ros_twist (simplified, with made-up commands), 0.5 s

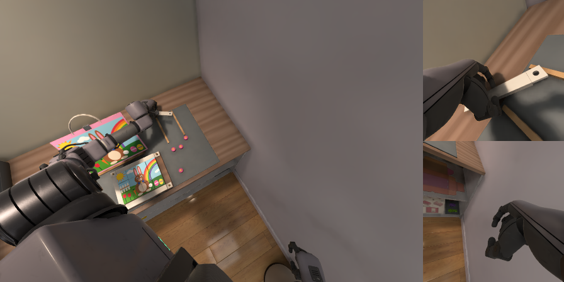R 259 -330 95, 0 0 -100, 85 52 1, 13, tips 16 27 109, 23 66 109, 5 44 74, -11 40 66, -27 38 59. L 354 623 13, 0 0 -100, -70 -72 0, 10, tips 16 -27 108, 22 -62 110, 5 -43 71, -11 -40 63, -27 -38 57. Base. Head 41 69. Camera 202 37 828, 27 24 -93, 66 -75 0

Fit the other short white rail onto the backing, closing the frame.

right_twist: {linear: {x: 0.000, y: 0.000, z: 0.000}, angular: {x: 0.00, y: 0.00, z: 0.00}}
right_gripper: {position: 0.013}
right_thumb: {thumb_x: 0.000, thumb_y: 0.000, thumb_z: 0.000}
right_index: {index_x: 0.000, index_y: 0.000, index_z: 0.000}
right_middle: {middle_x: 0.000, middle_y: 0.000, middle_z: 0.000}
right_ring: {ring_x: 0.000, ring_y: 0.000, ring_z: 0.000}
right_little: {little_x: 0.000, little_y: 0.000, little_z: 0.000}
left_twist: {linear: {x: 0.007, y: -0.021, z: 0.100}, angular: {x: 0.01, y: 0.01, z: -0.09}}
left_gripper: {position: 0.000}
left_thumb: {thumb_x: 0.000, thumb_y: 0.000, thumb_z: 0.000}
left_index: {index_x: -0.001, index_y: 0.002, index_z: 0.000}
left_middle: {middle_x: 0.000, middle_y: 0.000, middle_z: -0.009}
left_ring: {ring_x: 0.000, ring_y: -0.001, ring_z: -0.011}
left_little: {little_x: 0.000, little_y: 0.000, little_z: -0.005}
cmd_vel: {linear: {x: 0.000, y: 0.000}, angular: {z: 0.000}}
head: {pan: 0.00, tilt: 0.00}
